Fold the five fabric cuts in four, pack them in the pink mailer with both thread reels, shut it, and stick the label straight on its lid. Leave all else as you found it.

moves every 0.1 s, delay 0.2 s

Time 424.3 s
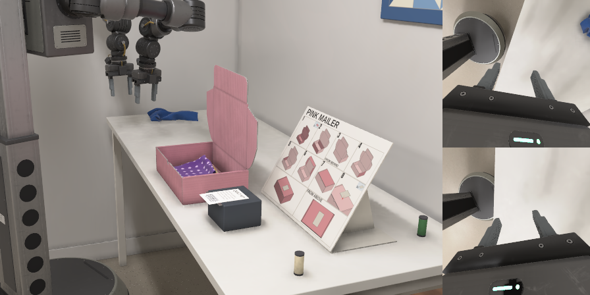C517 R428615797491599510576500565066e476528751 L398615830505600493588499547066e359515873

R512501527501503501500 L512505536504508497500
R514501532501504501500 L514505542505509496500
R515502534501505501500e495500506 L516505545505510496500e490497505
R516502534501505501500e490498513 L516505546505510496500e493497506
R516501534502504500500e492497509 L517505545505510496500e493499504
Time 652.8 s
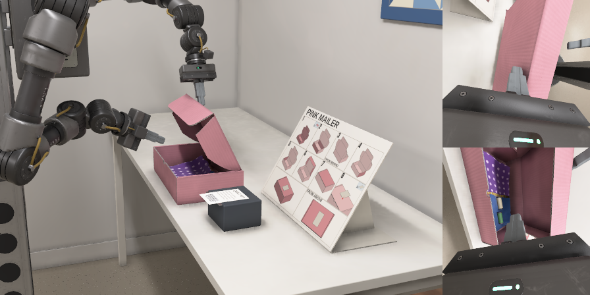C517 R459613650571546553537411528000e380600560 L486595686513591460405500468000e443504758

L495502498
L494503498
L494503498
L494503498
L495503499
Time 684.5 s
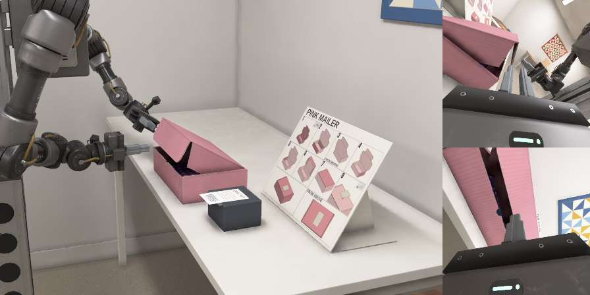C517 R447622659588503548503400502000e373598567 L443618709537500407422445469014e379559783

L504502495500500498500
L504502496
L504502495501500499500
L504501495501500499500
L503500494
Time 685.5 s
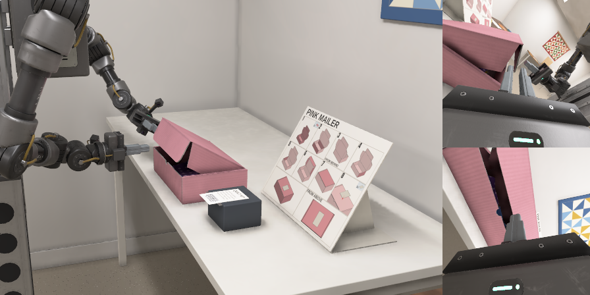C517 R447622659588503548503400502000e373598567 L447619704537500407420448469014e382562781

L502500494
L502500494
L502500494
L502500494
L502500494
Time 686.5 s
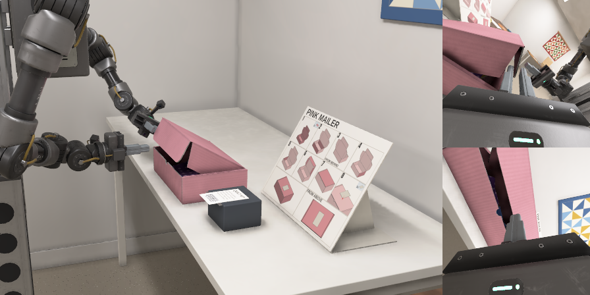C517 R447622659588503548503400502000e373598567 L449620698537500407420448469014e385564779

L502500494
L502500494
L502500494
L502500495
L502500496
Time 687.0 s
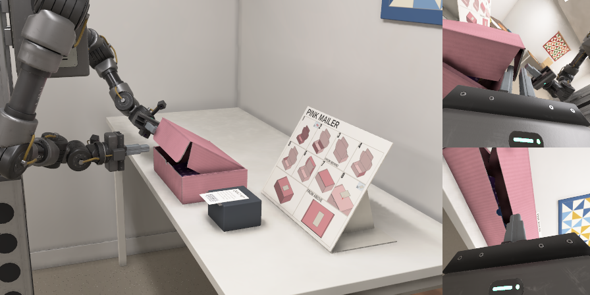C517 R447622659588503548503400502000e373598567 L450619695537500407420448469014e386564778

L501500497
hold
hold
hold
hold
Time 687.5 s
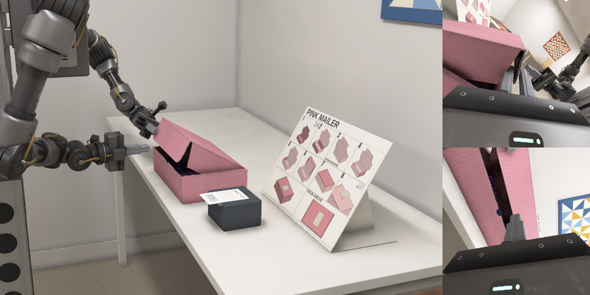C517 R447622659588503548503400502000e373598567 L450619694537500407420448469014e386565778

hold
L500500500500500500496
hold
L500500500500500500497
L500500500500500500497
L500500500500500500497
hold
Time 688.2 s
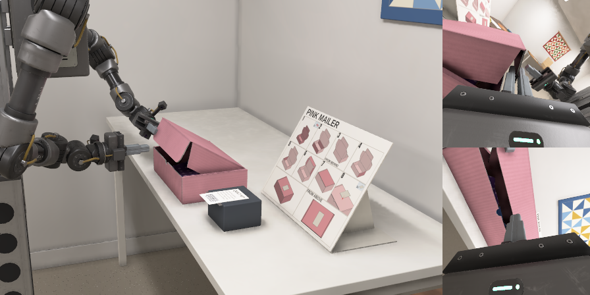C517 R447622659588503548503400502000e373598567 L450619694537500407420448469004e386565778

hold
hold
L500500500500500500497
hold
hold
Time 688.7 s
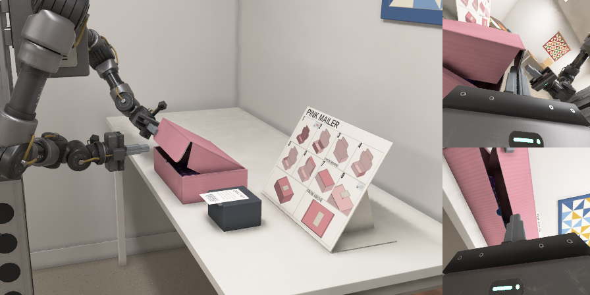C517 R447622659588503548503400502000e373598567 L450619694537500407420448469002e386565778

L501500500500500500504
hold
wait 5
L499499499499499502500
L499499499499499504500
L498498499498500507500
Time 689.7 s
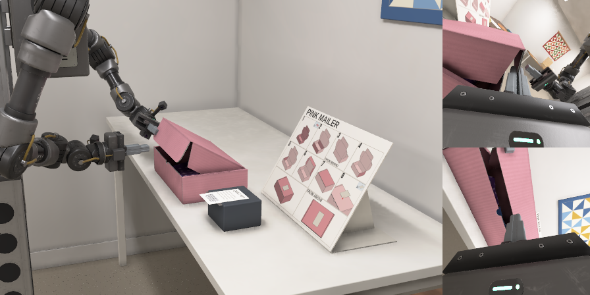C517 R447622659588503548503400502000e373598567 L450619694537500407421448469002e386565778

L497498499497500509500
L496497498496500511500
L496497498495500513500
L496496498495500514500
L496495498495500514500
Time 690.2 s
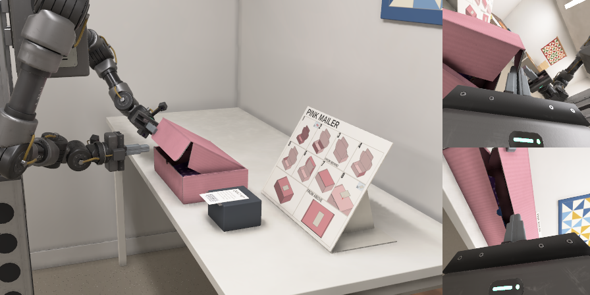C517 R447622659588503548503400502000e373598567 L449618693537500407430434472002e384565778

L496495498495500514500
L496495499495500514500e498496503
L496496499495500514500
L497495499495500514500
L497495499495500514500
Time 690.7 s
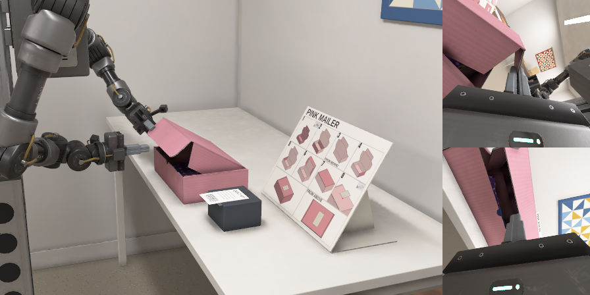C517 R447622659588503548503400502000e373598567 L447616693537500407448417479002e382563780

L498495499495500513500
L498496499495500511500
L499496499496500509500
L499497499498500506500
L500499500499500503500
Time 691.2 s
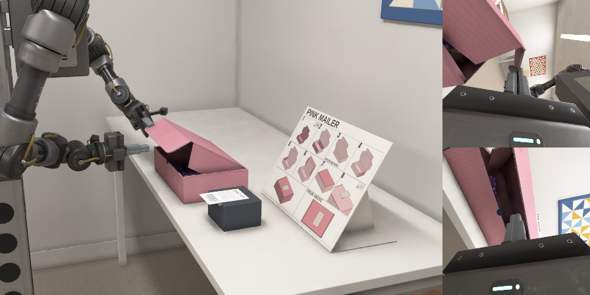C517 R447622659588503548503400502000e373598567 L446614692537500407465407486002e380562781

L500500500
L500500500500500501500
hold
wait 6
L500501500501500498500
L501502500502500496500
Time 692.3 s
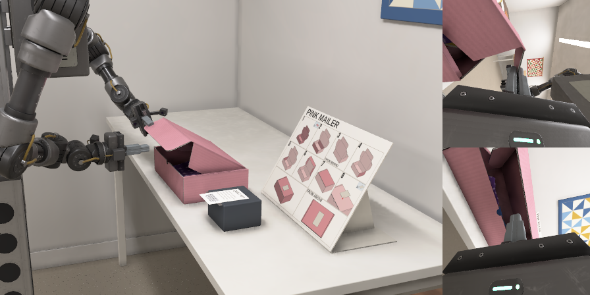C517 R447622659588503548503400502000e373598567 L446613692537500407469406487002e380562781

L501504500503500492500
L502506501505501489500
L503506501505501487500
L503505501505500487500
L503505501505500487500
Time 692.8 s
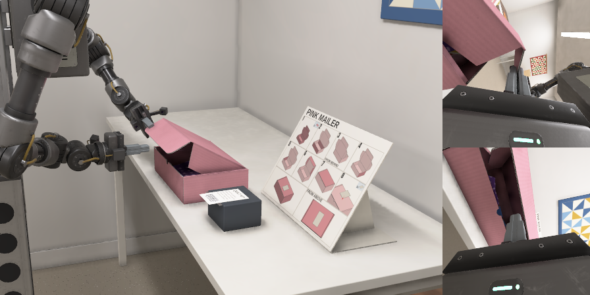C517 R447622659588503548503400502000e373598567 L446615692537500407455412482002e382563780

L503505501505500488500
L502504501504500490500
L502503500503500493500
L501501500
L500500500501500499500
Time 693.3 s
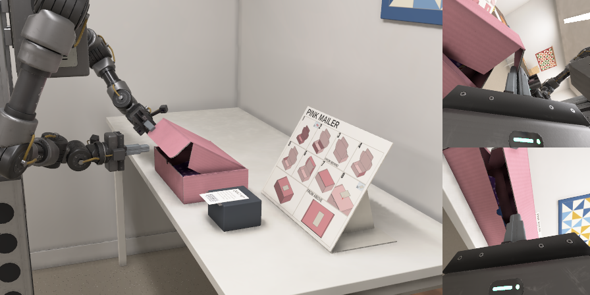C517 R447622659588503548503400502000e373598567 L448617693537500407439424476002e383564779

hold
L500500500
hold
hold
L500500500500500500527
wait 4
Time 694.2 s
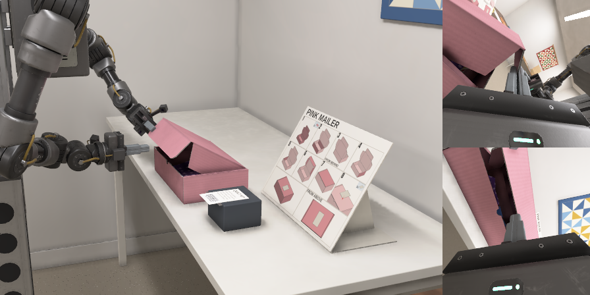C517 R447622659588503548503400502000e373598567 L448617693537500407439425476022e383564779

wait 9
L500500500500500500495
hold
hold
hold
hold
hold
L500500499500500500495
hold
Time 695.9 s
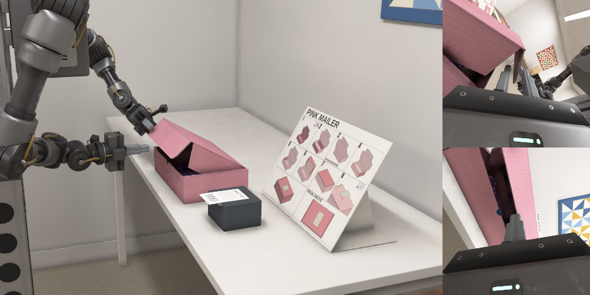C517 R447622659588503548503400502000e373598567 L448617693537500407439425476024e383564779

L500500500500500500495
hold
L500500500500500500495
hold
L500500500500500500497
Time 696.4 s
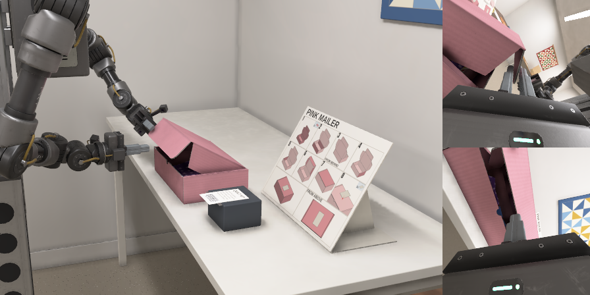C517 R447622659588503548503400502000e373598567 L448617693537500407439425476009e383564779

hold
L500500500500500500497
hold
hold
L500500500500500500504
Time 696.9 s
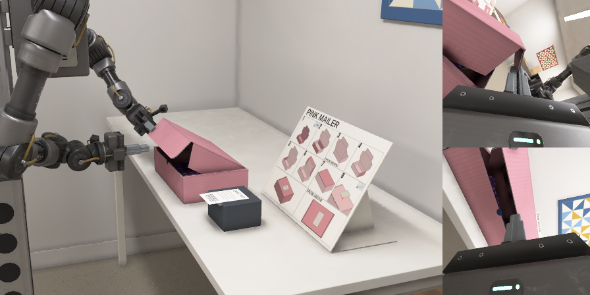C517 R447622659588503548503400502000e373598567 L448617693537500407439425476002e383564779

hold
hold
L500500500501500499500
L501500500502500497500
L502501501503500495500
L503503501504500492500
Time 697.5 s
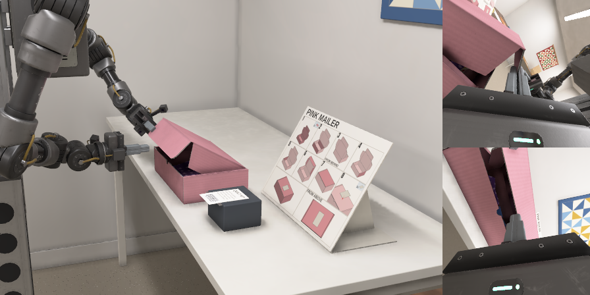C517 R447622659588503548503400502000e373598567 L448617693537500407438426475002e383564779

L503504501505501490500
L503503501505501489500
L503503501504500491500
L503502500504500493500
L502501500503500495500
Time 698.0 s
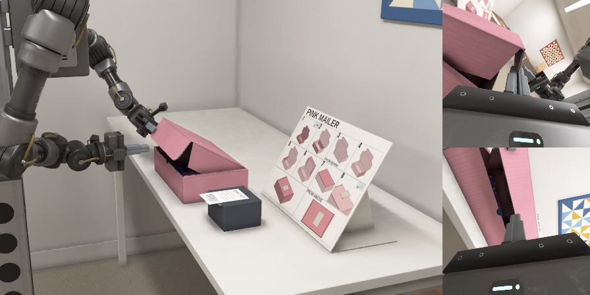C517 R447622659588504548503400502000e373598567 L449619694537500407426439471002e385565778

hold
hold
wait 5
L500500500501500500518
hold
hold
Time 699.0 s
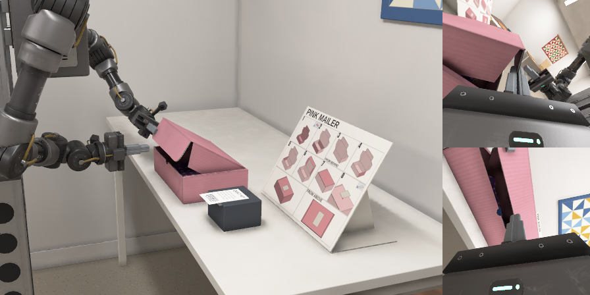C517 R447622659588503548503400502000e373598567 L450619694537500407424443470002e386565778

hold
hold
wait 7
L500500500500500500494
hold
L500500500500500500494
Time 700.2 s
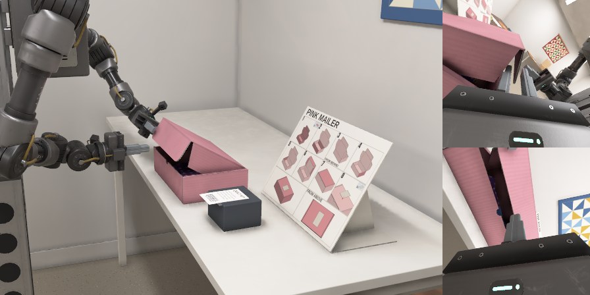C517 R447622659588503548503400502000e373598567 L450619694537501407424443469020e386564778

L500500500500500500495
hold
L500500499500500500497
hold
L500500500500500500497
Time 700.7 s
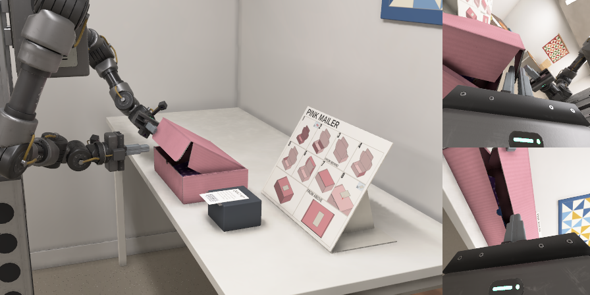C517 R447622659588503548503400502000e373598567 L450619694537501407424443469003e386564778

hold
hold
L500500500500500500504
hold
hold
hold
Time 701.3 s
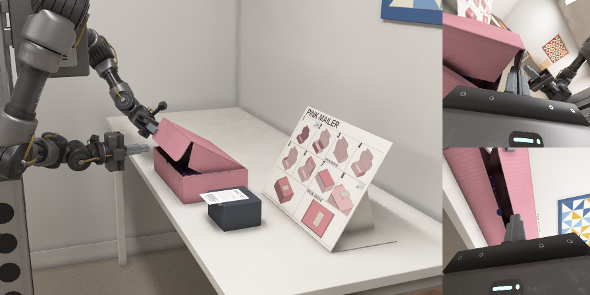C517 R447622659588503548503400502000e373598567 L450619694537500407424443470002e386564778

hold
L500500500500500501500
hold
L500500500499500502500
L499499499498500504500
L499499499498500505500
L498498499498500505500
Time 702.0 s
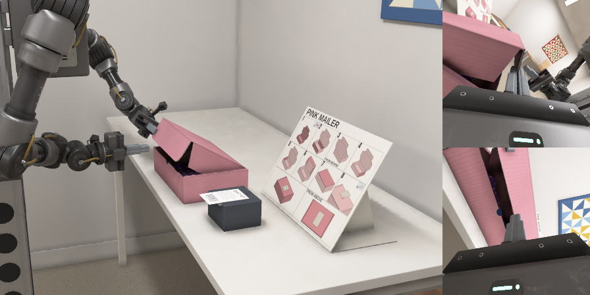C517 R447622659588503548503400502000e373598567 L450619694537500407426440471002e386564778

L498498499497500506500
L498498499497500507500
L498497499496500508500
L497497499496500510500
L497497499495500511500
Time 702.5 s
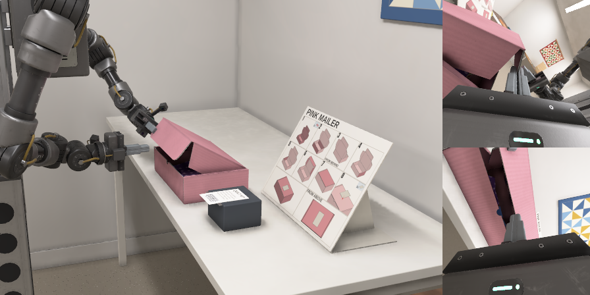C517 R447622659588503548503400502000e373598567 L449618693537500407432431473002e384564779

L497496499495500512500
L497495498494500512500
L496495498494500513500e499497502
L497495499494500513500e499497502
L497494499494500513500
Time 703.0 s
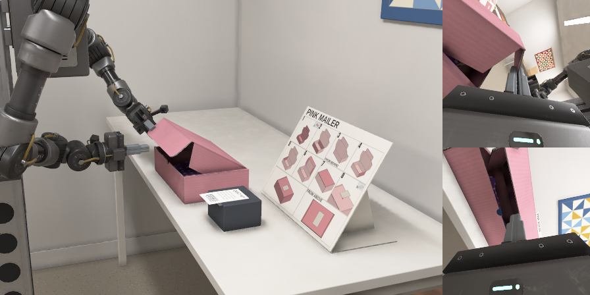C517 R447622659588503548503400502000e373598567 L447616693537500407448417479002e382563780

L497494499494500514500
L497494499494500514500
L498495499494501514500
L498494499494500514500
L498494499494500514500
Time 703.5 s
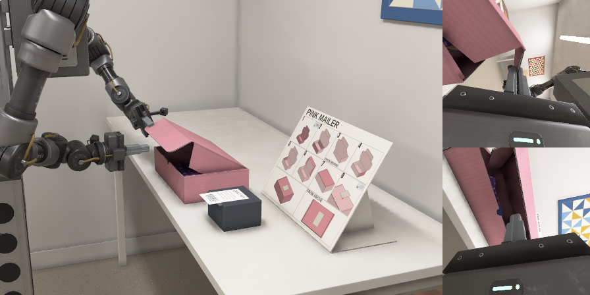C517 R447622659588503548503400502000e373598567 L446613692537500407469406488002e381562781

L499494500494500514500
L499494500494500513500
L500494500494500513500
L500494500494500514500
L500493500494500514500
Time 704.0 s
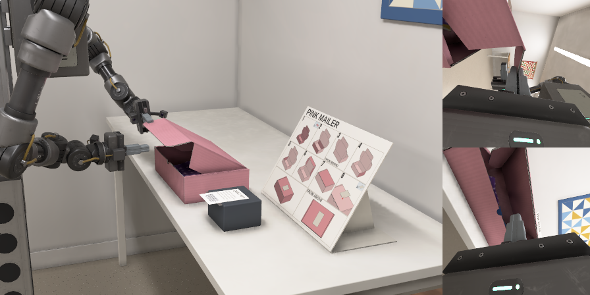C517 R447622659588503548503400502000e373598567 L445610692537500407494400498002e379561782

L500493500494500514500
L500494500494500514500
L501494500494500515500
L501494501494500515500
L502494501494500514500
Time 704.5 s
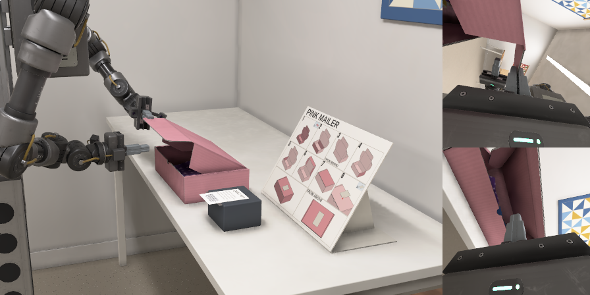C517 R447622659588503548503400502000e373598567 L445607692537500407516402507002e377560782

L502494501494500514500
L503494501494500514500
L502494501494500514500
L503495501494500514500
L503494501494500514500
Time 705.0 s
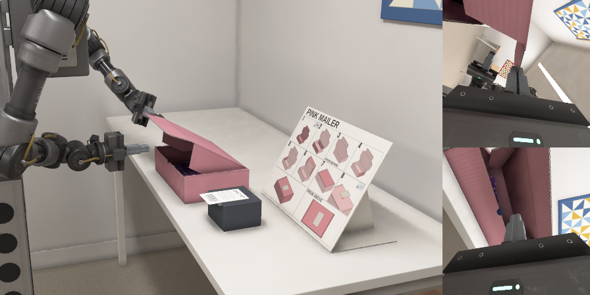C517 R447622659588503548503400502000e373598567 L446604692537500407541411517002e376559783

L503495501495500513500
L503495501495500513500
L504495501494500514500
L504495501494500515500e503497502
L504496501494500514500
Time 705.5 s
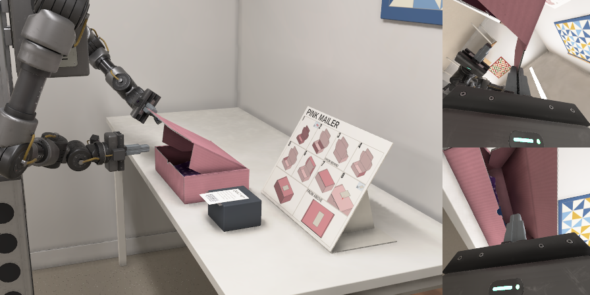C517 R447622659588503548503400502000e373598567 L448601693537500407559423523002e376559783

L504496502495500513500
L504496502495500513500
L504497502495500512500
L504498501496500511500
L504498501496500510500
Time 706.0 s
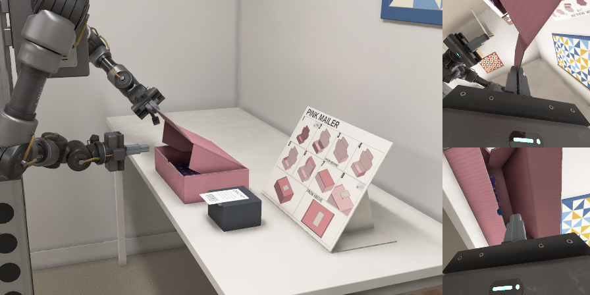C517 R447622659588503548503400502000e373598567 L450599694537500407575440529002e376558784

L504498501496500509500
L503498501497500507500
L502499500497500506500
L502499500498500506500
L502499500498500505500
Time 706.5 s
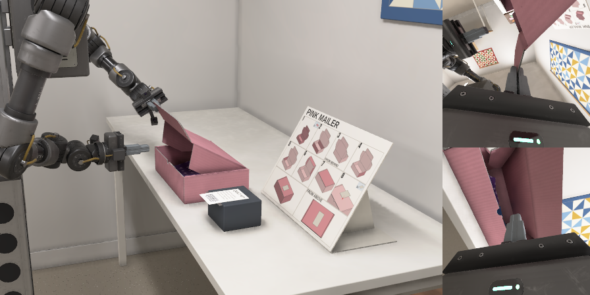C517 R447622659588503548503400502000e373598567 L451598694537500407582453532002e377558784

hold
L501500500499500502500
L501500500499500502500
hold
hold
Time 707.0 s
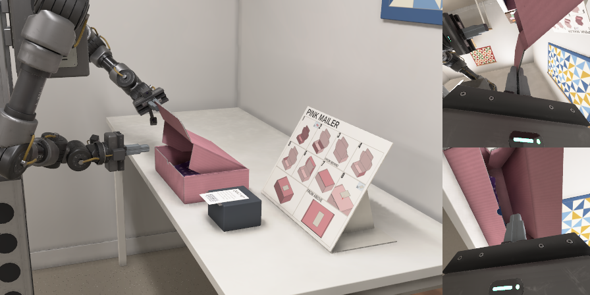C517 R447622659588503548503400502000e373598567 L452598695537500407585458533002e377558784

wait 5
L500500500500500500500
L500500500500500499500
L499500499501500498500
L499501499501500497500
L499501499502500496500
L498501499502500494500
L498501499503500492500
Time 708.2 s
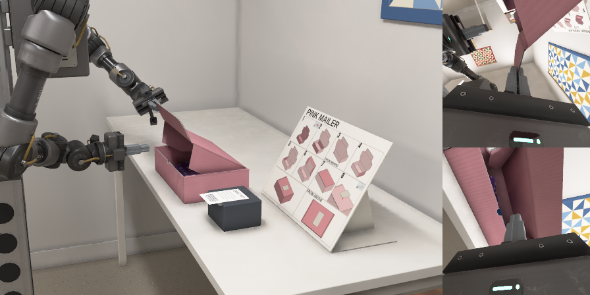C517 R447622659588503548503400502000e373598567 L451598694537500407583454533002e376558784

L497502498504500491500
L497503498504500491500
L496503498504500490500
L496504498505500488500
L495504498506500486500
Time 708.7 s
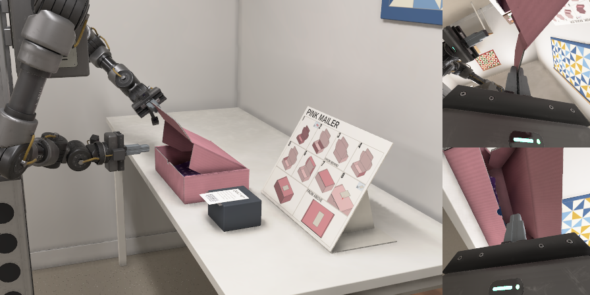C517 R447622659588503548503400502000e373598567 L450599694537500407574440529002e376558784

L495505498506500485500
L496505498506500485500
L496505498506500485500
L496505498506500485500
L496506499506500485500
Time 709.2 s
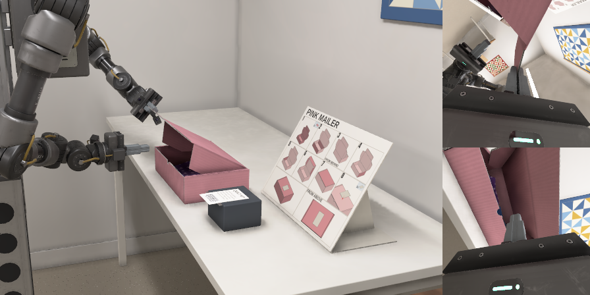C517 R447622659588503548503400502000e373598567 L447602693537500407556420522002e376559783

L497506499507500484500
L497507499507500484500
L498507499506500484500e504500499
L498507499506500485500
L499506499506500485500
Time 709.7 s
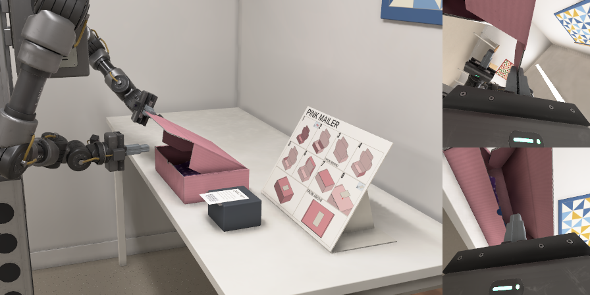C517 R447622659588503548503400502000e373598567 L446604692537500407535407514002e376560783

L499507499506500485500
L499507499506500484500
L499507499506499484500
L500507500506499484500
L500507500506500484500
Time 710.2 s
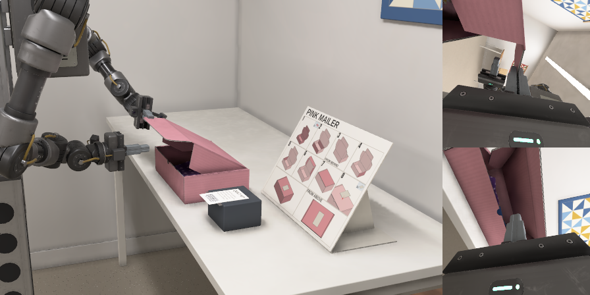C517 R447622659588503548503400502000e373598567 L445608692537500407506400503002e378561782

L500507500507500484500
L500507500506500485500
L501507500506500485500
L502506501506500484500
L502506501507500484500
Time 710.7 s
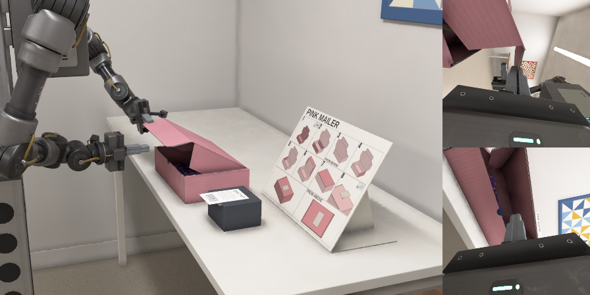C517 R447622659588503548503400502000e373598567 L445612692537500407480402492002e379562781

L502506500507500484500
L503507500506500484500
L503506501506500484500
L504506501506500484500
L504505501506500484500
